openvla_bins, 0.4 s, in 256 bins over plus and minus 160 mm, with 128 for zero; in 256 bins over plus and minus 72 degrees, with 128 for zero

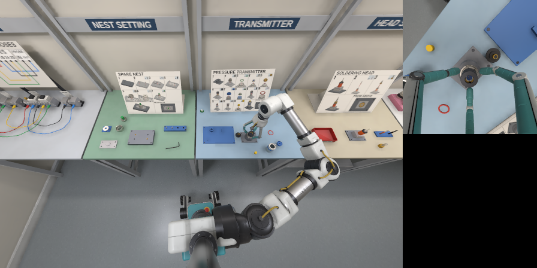R 331 -5 952, 1 45 89, -25 -87 43, 48, tips 0 -31 200, 26 15 199, -26 15 200. Base. Camera 1776, -1 -45 -90

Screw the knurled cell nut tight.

128 129 128 128 128 128 67 128 131 128 126 127 128 130 127 128 128 128 128
